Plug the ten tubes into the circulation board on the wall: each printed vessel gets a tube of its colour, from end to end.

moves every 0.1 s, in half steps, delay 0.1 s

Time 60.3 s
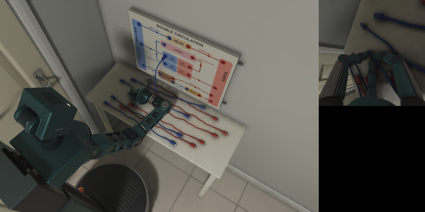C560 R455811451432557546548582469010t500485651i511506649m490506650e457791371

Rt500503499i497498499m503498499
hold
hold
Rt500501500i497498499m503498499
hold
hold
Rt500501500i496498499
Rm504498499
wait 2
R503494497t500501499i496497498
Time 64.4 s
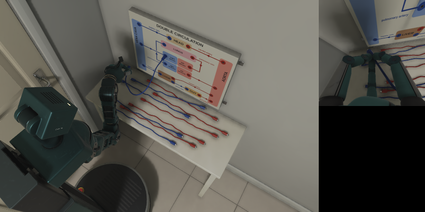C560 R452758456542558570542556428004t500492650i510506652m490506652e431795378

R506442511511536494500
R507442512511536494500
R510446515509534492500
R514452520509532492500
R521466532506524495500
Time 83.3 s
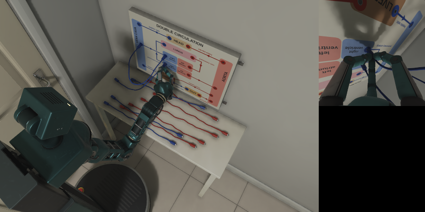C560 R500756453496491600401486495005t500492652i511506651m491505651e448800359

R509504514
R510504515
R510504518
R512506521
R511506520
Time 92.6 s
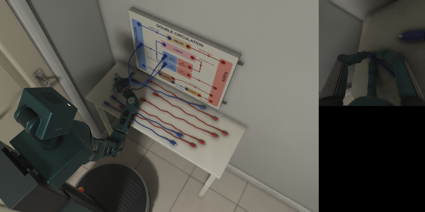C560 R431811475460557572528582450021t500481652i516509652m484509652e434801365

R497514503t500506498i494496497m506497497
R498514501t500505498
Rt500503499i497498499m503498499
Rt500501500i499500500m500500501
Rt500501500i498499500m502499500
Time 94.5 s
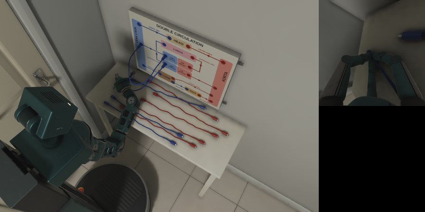C560 R432806473461558571529582450006t500490650i510506651m490506650e434802363

R490462475502508477500
R476476489503510469500
R471480496502510465500m505497498
R473476496504508463500
R479470496504508463500
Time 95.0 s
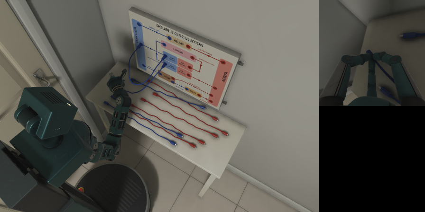C560 R428799469481564575544574449005t500490650i510506651m490506651e430803360

R486464496501510463500t500502499
R492452496499512464500
R498440494499512464500
R507424489499516467500
R513412487499522470500
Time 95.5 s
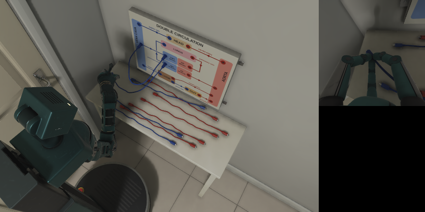C560 R426787468510564576561556444005t500490650i510506651m490506651e426802363

R516404485500524477500
R517400483500526482500
R522400480503526487500
R525400477506524492500
R531402475507522497500
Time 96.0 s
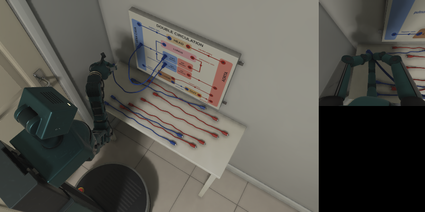C560 R433758462540559571555547431005t500490650i510506651m490506651e420793383

R538406474508522501500
R550410472511524504500
R557416472512524506500
R564422471512524506500
R573430472511526507500
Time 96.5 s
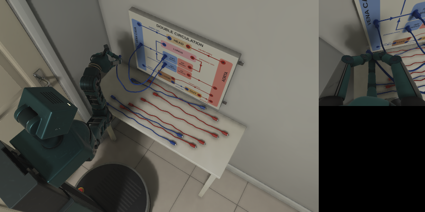C560 R444736455551554567539555426005t500490650i510506651m490506651e421782396

R581438470511526507500
R587444471512526506500
R588454469513526507500
R591462470515524506500
R595472471514524504500
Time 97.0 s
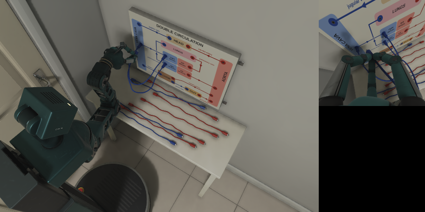C560 R470720446564550559516567427005t500490650i510506651m490506651e437769405

R593484478513522503500
R583494497511516501500
R566502518507510499500
R542506530
R522508534
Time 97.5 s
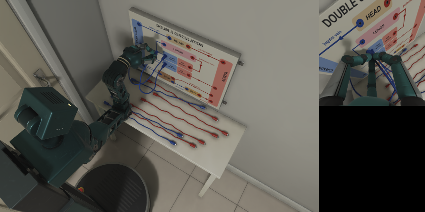C560 R489718446570547554505572431005t500490650i510506651m490506651e448770401

R508506522500500500500t500501500i496498498m504498498
R502502509t500500501i497498499m503498499
hold
hold
R505498506498498501500t500501499i496498498m504498498
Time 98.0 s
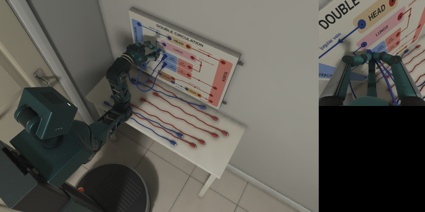C560 R491719450570547554505572431006t500490651i510506652m490506651e449770400

R511498514
R515498516497498503500t500501500m503498499
R514498517m504498498
R511500517
R509502514i495497498
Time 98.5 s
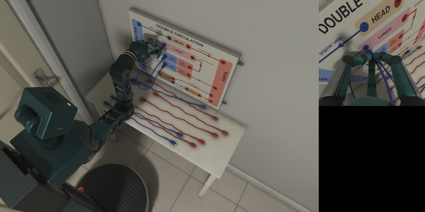C560 R494719454568549554505571430005t500491651i510506651m490506651e451768400

R506502511
R505500509
R506502511t500501499m505497498
R509506514t500502499i494497497
R511506517t500502499i494496497m506496497
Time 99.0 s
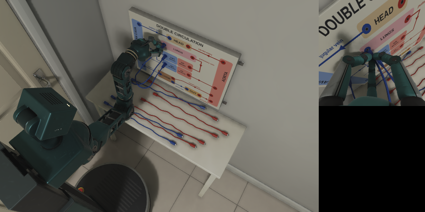C560 R495719455569549554505571430005t500491650i510506651m490506651e451768400

R515508519t500502499i493496497m507496497
R516510520
R519514523
R521514526
R524516527
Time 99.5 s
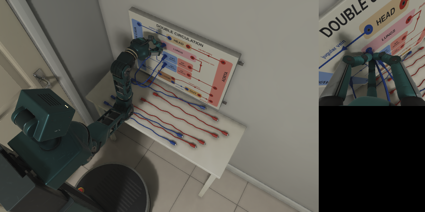C560 R495718457569548554505571430004t500492650i510506651m490506651e451768401

R519514523t500501500i494497498m506497498
R516512523
R517512525
R516512523
R511510517
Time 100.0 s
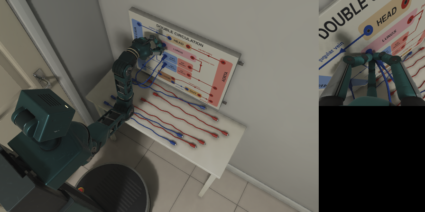C560 R496719457569549554505571430004t500493650i510506651m490506651e452768400

R508506509
R503504503
R500502497i494497497
R500502497
Rm506496497
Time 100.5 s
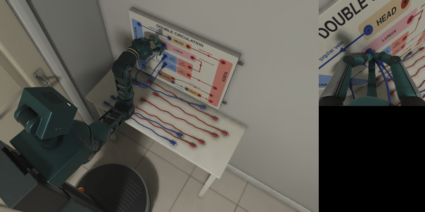C560 R496719457568549554505571430004t500492651i510506652m490506652e452768401

Rt500502499i494496497
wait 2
Rt500500499i495497497m505497497
R503502500t500494501i501501499m499500499
Rt500488502i507504500m493504500
R500500500t500487502i509505501m491505501
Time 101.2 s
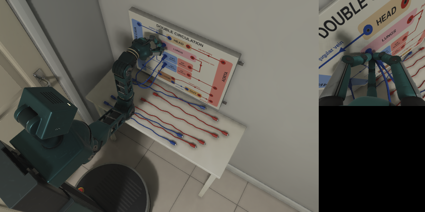C560 R496719457568549554505571430007t500488651i510506651m489506652e452768400

R497498500t500492501i509505501m491505501
R494492499i505503501m495503501
R487482497m498501500
R478474495
R464468481
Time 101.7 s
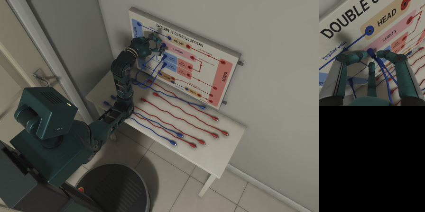C560 R494717457568549554505571430028t500478652i519511653m480511653e451767401

R452462467
R450456451495500494500
R462452441489502486500t500497500i502501500m498501500
R500456436479508474500t500493500i506503500m494503500
R535466438467510462500
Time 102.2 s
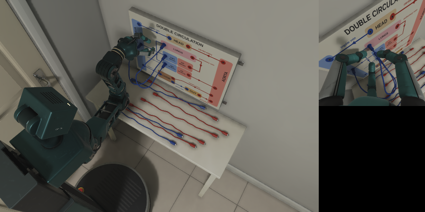C560 R484705445573546551510566426031t500476652i521512653m479512652e446758408

R559482442462512459500t500496500
R568492447460512458500
R571504450459510459500
R570512453456508461500
R571520455453508464500
